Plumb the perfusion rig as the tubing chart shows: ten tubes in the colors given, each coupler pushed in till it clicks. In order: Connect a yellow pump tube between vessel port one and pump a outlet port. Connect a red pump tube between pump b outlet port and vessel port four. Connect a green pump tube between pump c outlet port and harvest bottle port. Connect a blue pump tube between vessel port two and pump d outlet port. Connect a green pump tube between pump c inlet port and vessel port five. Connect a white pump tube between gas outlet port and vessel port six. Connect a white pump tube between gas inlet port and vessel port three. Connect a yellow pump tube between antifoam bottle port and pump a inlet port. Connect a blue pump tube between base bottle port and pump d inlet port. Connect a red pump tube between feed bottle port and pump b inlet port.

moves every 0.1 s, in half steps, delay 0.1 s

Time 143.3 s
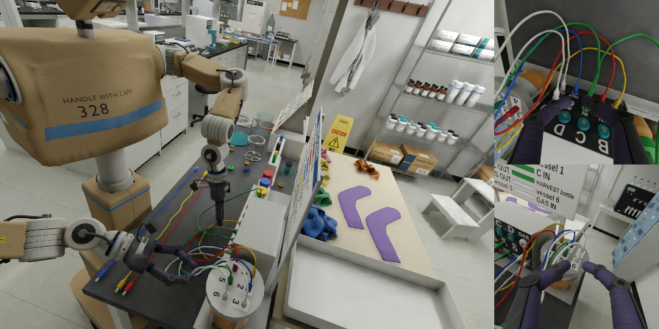C535 R482636328593537500513469406017t500483646i500516647e363594305 L502650385517596479495523597016t500517646i500484647e501560449

R384504492470468517500 L483474564506470510500
R386510492470474521500 L485476564506470510500
R388516494471478525500 L485480566506472510500
R388522496471480529500 L483482568506472510500
R388526496473484533500 L483484568506472510500
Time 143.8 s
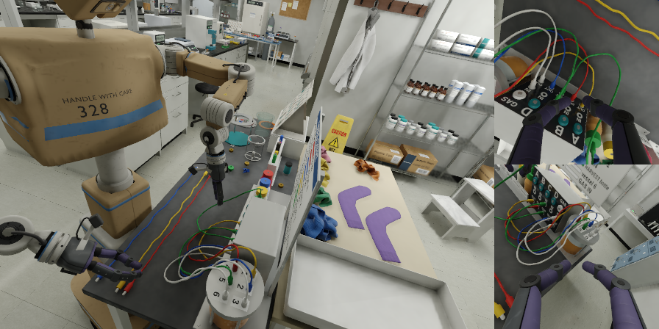C535 R451639326583555510542451424017t500483646i500516647e342578301 L498644402514598487467517593017t500517646i500483647e506557458

R390530496477488538500 L483486568506470510500
R392536496479492544500 L485488568506470510500e505456528
R396540496481494548500 L485492568506472510500e503444526
R398546498485498552500 L485496568506472510500e505464532
R404550500489500554500 L485502566506472510500e509490538
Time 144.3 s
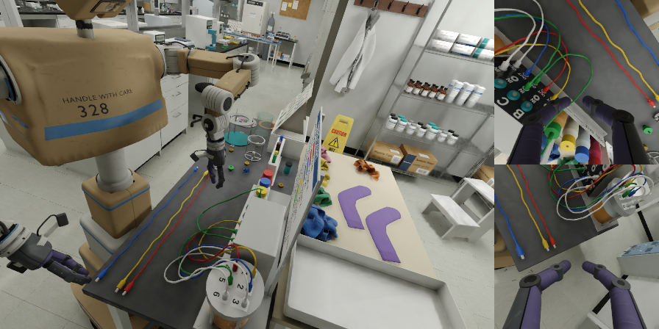C535 R422649324556583503566458438017t500483646i500516647e335570301 L493642419508600494442509581017t500517646i500483647e508549468

R416552500493500554500 L487508562506474508500
R426554498495502554500 L487514556506476508500
R442552497499504550500e580528486 L489522544504478508500
R456548499501504544500 L491526534504482506500
R472542499499504534500 L496526522502490504500
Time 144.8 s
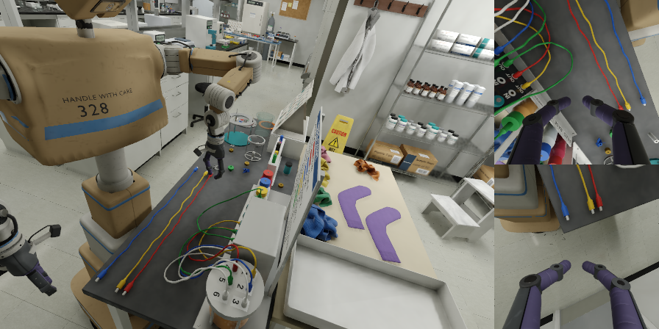C535 R402664324515599500578488438017t500483646i500516647e350576299 L490646433501600499425501566017t500517646i500483647e510553476

R482538502500502522500 L496522512500496502500
R490530502500502512500 L498516506500498500500
R494520502500502506500 L498510504
R496510502 L498506502
R498504502
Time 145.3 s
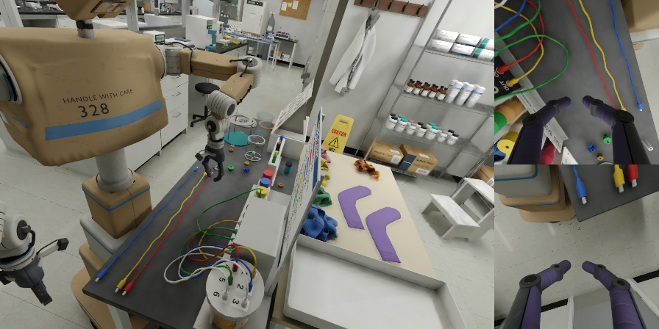C535 R398673324501600500577500437017t500483646i500516647e356580299 L489651435500600500423500564017t500517646i500483647e510556477

hold
hold
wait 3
R502498502
hold
hold
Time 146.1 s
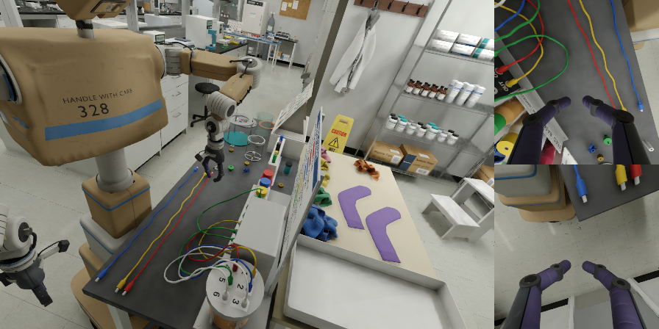C535 R398673324501600500577499437017t500483646i500516647e357581300 L489651435500600500423500564017t500517646i500483647e510556477

hold
R498496502 B500501504
B498502515
L500500504 B496504531
B494507547
B492509559
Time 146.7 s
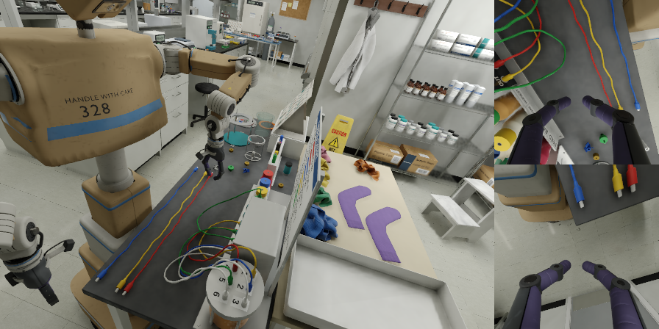C535 R404673326501600500581499441017t500483646i500516647e367581299 L489651442500600500419500559017t500517646i500483647e506556488

B490509566
B490509569
L496496500 B491510569
B491509565
B492508556
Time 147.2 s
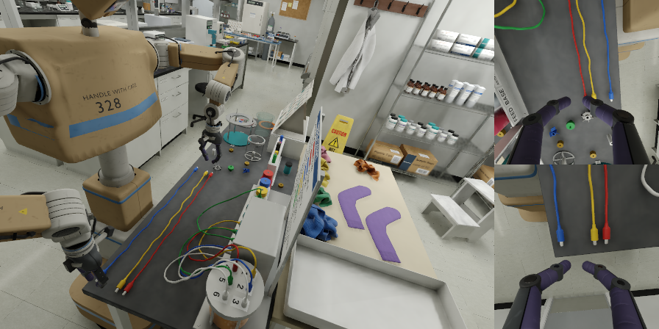C535 R427673338501600500593499463017t500483646i500516647e398581303 L481651472500600500407500538017t500517646i500483647e487556520

B494506541
B497504526
hold
hold
hold
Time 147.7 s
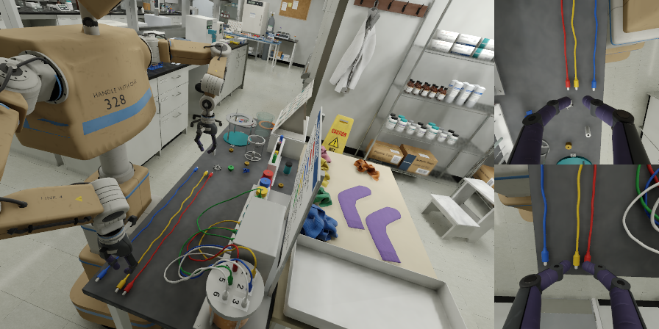C535 R437673345500600500596500473017t500483646i500516647e409581306 L476651484500600500404500527017t500517646i500483647e478556530

hold
hold
hold
hold
hold
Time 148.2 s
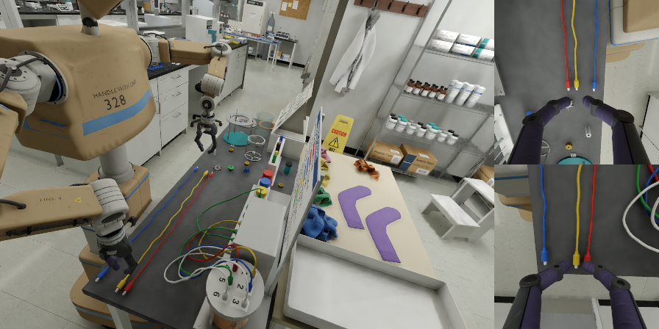C535 R436673345501600500596499473017t500483646i500516647e408581306 L476651483500600500404500528017t500517646i500483647e478556530

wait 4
L498500502
R498500504 L496508502
R496506504 L496522502
R496514504500502500500 L496542500
R496518504 L496560500500498500500
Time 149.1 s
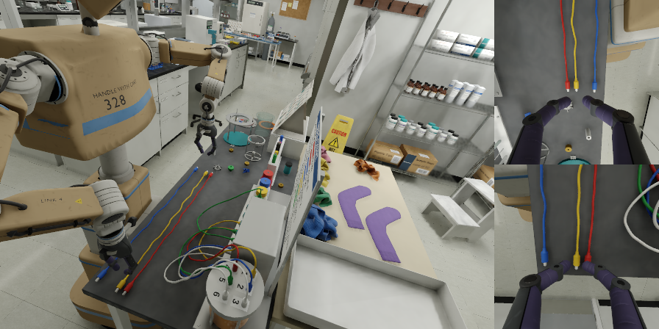C535 R436675345501600500596499472017t500483646i500516647e408582306 L475656483500600500404500528017t500517646i500483647e479560529

R496520504500502500500 L496566502
R498522504500504500500 L496570502
R498522504 L498568502498498498500
R498524502 L498570502e494546488
R498522502 L498566502e492546490
